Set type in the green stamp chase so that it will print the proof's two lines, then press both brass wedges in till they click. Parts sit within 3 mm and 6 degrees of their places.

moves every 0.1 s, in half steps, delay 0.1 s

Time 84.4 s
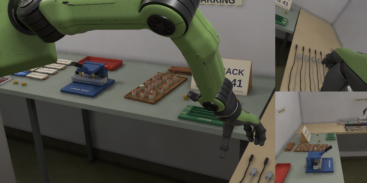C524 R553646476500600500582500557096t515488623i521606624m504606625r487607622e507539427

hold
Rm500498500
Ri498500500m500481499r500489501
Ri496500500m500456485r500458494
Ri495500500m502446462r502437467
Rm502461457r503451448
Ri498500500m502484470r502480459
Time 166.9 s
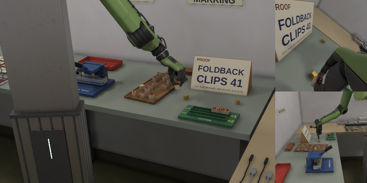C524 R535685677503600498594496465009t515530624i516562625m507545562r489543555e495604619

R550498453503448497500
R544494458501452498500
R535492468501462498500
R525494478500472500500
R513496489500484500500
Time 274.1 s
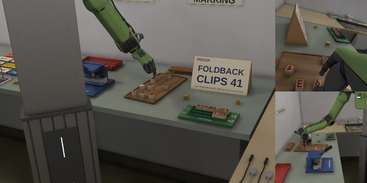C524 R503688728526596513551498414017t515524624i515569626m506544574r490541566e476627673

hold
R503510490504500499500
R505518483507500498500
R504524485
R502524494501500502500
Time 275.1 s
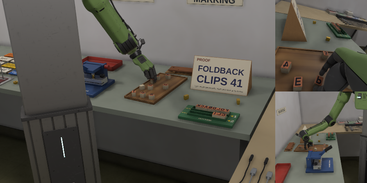C524 R504695726525596515551500414017t515524624i515569626m506544574r490541566e475628671

Rt500504500i500494500
Rt500505500
Ri501493500
Rt500504500i501495500
Rt500501500i500497499
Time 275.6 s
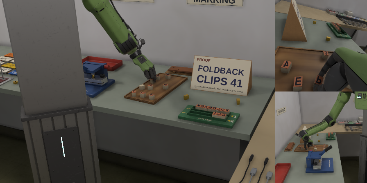C524 R504695726525596515551500414010t515528625i516563626m506544574r490541566e475628671

Rt500505499i500493498m500500499r500500499
Rt500510497i501490496m500500497r500500497
Rt501512496i502489496
Rm500500497r500500497
Rt501512497i502489497m500500497r500500497
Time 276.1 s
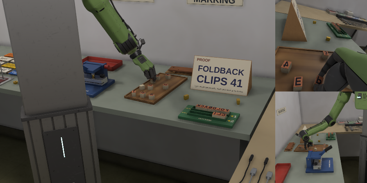C524 R504695726525596515551500414008t515529624i516561625m507544571r490541563e475628671

Rm500500497
Rm500500497r500500497
hold
R500496500m500500497r500501497
R498482499501500498500
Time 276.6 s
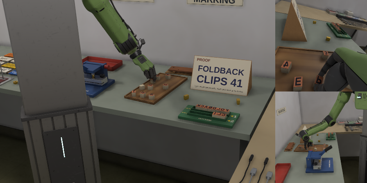C524 R504695726525596515551500414008t515530624i516562625m507544567r490541559e475628671

R499464502501500496500m500500497r500501498
R504450518502506494500
R510444534502514494500
R514450549501522496500t502511497m500501499r500501499
R515462552498522499500
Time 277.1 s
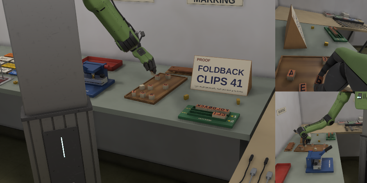C524 R505684732531594514543499410008t515530624i516562625m507544563r490542556e476625677

R510478534500514500500
R503490511500506500500
hold
hold
hold
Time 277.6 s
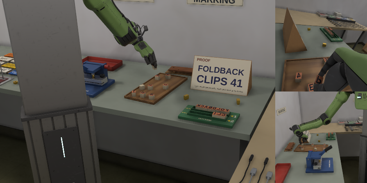C524 R507681736531594511537499407009t516530624i516562625m507545563r490543556e475622684

hold
hold
R498500499
hold
hold
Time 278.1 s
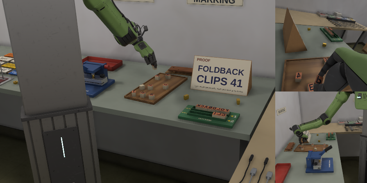C524 R507681736531594511537499407009t516530624i516562625m507545563r490543556e475622684

hold
B500500498
R500500500 B500500491
B500500479
B500500466
R502500499 B500500455
B500500446
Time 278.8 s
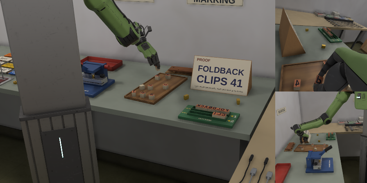C524 R514681728532594509531499405009t516530624i516562625m507545563r490543556e480622677

B500500438
R501500498 B500500431
B500500424
B500500420
B500500418
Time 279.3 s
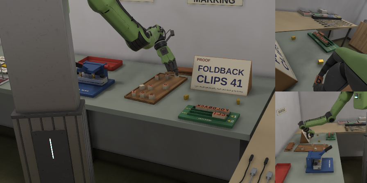C524 R537681698533594501507499400009t516530624i516562625m507545563r490543556e492622655

B500500417
B500500417
B500500420
B500500424
B500500430
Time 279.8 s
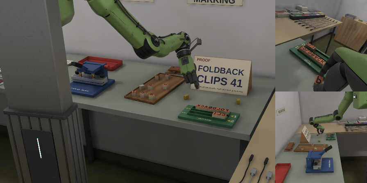C524 R554681655532594491478499403009t516530624i516562625m507545563r490543556e498622627

B500500437
B500500445
B500500455
B500500466
R499498502 B500500478
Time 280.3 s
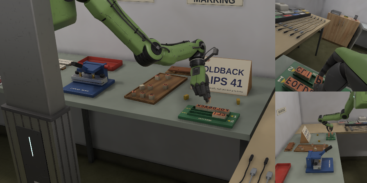C524 R558681623530594485459499409009t516530624i516562625m507545563r490543556e498622609

B500500489
R499498504
hold
hold
hold
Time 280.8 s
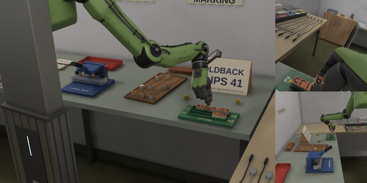C524 R558681619529594484456499410009t516530624i516562625m507545563r490543556e498622608

R502510501500504500500
R503520503501506502500
R503524503501506504500
R503522503501504504500
R502514501
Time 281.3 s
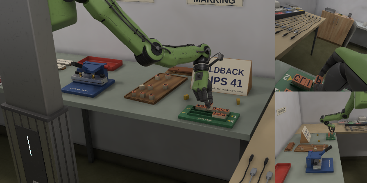C524 R559685619526595484452498412009t516530624i516562625m507545563r490543556e499621612

R500506500500502500500
hold
hold
R500510500
R498518499502500501500
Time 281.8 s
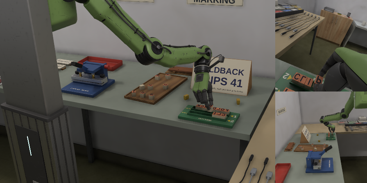C524 R559687619526595484451499413009t516530624i516562625m507545563r490543556e500621613

R498522499
R500520500502500499500
R501518498
R502514501502500501500
R502512501
